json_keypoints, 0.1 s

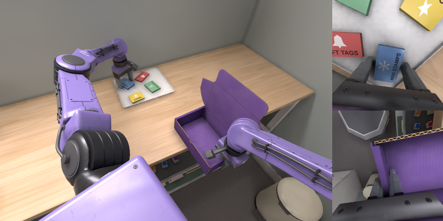R 410 116 884, 0 0 -100, 16 99 0, 13. L 341 760 878, 0 0 -100, -97 -26 0, 73. Base. Head 53 50. Camera 97 61 1476, 39 51 -77, 79 -61 0
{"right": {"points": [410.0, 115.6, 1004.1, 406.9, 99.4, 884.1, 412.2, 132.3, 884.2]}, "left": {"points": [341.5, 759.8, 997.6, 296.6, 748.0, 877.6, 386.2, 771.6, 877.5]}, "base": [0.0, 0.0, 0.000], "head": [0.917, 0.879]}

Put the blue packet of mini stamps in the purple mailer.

{"right": {"points": [410.1, 115.8, 1003.6, 407.7, 105.9, 883.6, 410.9, 125.7, 883.6]}, "left": {"points": [341.7, 760.0, 997.2, 307.0, 750.5, 877.3, 376.1, 769.4, 877.2]}, "base": [-0.2, 0.0, 0.000]}
